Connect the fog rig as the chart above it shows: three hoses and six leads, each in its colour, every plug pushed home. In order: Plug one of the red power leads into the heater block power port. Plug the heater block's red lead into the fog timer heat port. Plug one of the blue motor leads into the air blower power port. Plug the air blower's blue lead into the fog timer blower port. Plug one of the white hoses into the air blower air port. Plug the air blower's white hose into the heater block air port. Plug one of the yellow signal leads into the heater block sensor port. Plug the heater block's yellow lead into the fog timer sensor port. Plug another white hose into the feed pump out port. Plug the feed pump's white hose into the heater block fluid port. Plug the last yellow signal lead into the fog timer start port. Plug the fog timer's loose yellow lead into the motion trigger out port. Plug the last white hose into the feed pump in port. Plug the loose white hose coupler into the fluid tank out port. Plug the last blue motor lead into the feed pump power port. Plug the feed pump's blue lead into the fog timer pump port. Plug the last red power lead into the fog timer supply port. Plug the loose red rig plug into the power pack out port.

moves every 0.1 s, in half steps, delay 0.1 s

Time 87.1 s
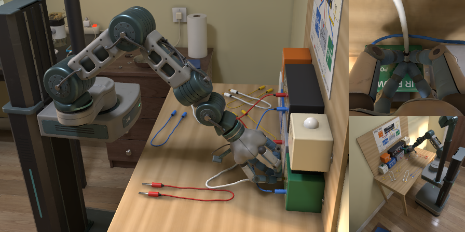C528 R559676500567573488564452560010t500482656i518500656m500510652r492500652e467577523

R521496497t500523486i465500475m500475482r524500482e501510502
R525494498499500496500t500526484i461500471m500472478r527500478e508512500
R528494497t500527483i460500469m500470476r529500476e511510499
R528494497
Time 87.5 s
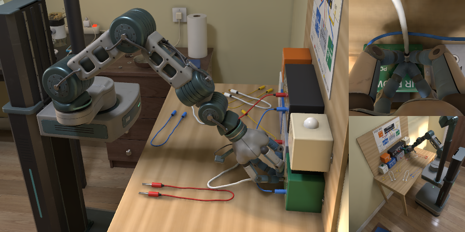C528 R560675500567573488564452560008t500483655i517500656m500509652r493500651e468578523

hold
hold
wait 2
R508498500t500514492i478500486m500484489r516500489
R496500499t500501500i501500500m500501500r501500500
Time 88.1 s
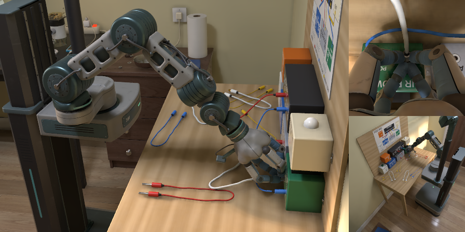C528 R561676500567574488564452560007t500483655i517500656m500509652r493500651e468578523

R492500500t500498500i502500500m500502500r498500500
R489500501t500499500i500500499m500500499r500500499
R487500503t500498499i501500499m500501499r499500499
R484498504t500500499i499500499m500499499r501500499
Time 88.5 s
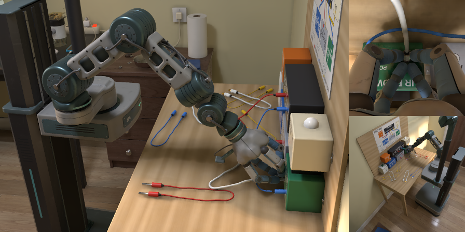C528 R560675500568572488563451561013t500480656i520500656m500512653r490500652e467578523

R481490503t500493500i506500500m500509502r489500502
R479482503t500493502i507500502m500512504r486500504
R478482506m500512504r486500504
R479482509500496500500i504500501m500508503r491500503
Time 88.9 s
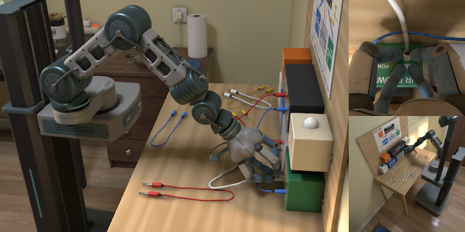C528 R556674501568572488563451560026t500474656i524500656m500519654r482500654e463575524

R473478522500484500500t500499501m500505502r495500502
R466472534500470500500r497500501
R464474542500458500500r498500501
R469478546501450498500
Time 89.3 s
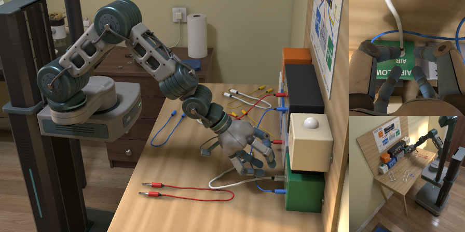C528 R550669505569572495556451567036t500472658i528500657m500527657r473500657e457571524

R477484548501446498500m500501500
R481488549502444499500
R485492550502444501500
R487496550502444499500
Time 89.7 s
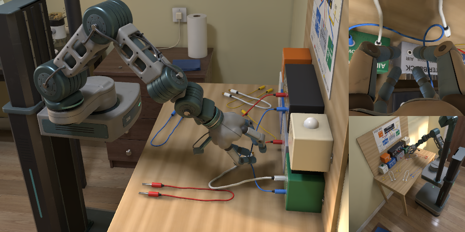C528 R544665516567571521527451583037t500472658i528500657m500528657r472500657e452571519

R488504553502444499500e522534473
R490512553502446499500
R497524551500458500500
R502534546500472500500
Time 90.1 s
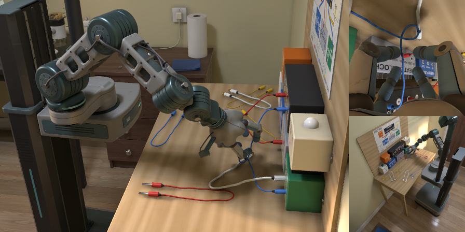C528 R541666528554571546492450586037t500472658i528500657m500528657r472500657e456576514

R504530530502486501500
R503520513
R501510504
hold
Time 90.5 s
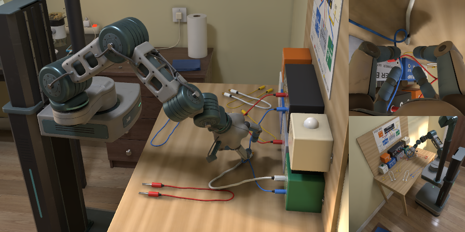C528 R542671534547571553481450584037t500472658i528500657m500528657r472500658e462581513

hold
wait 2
R507506506t500504498i495500498m500495498r506500498
R511514511498500501500t500511495i484500493m500484493r517500493
R516528519495500503500t500517492i475500488m500475488r526500487
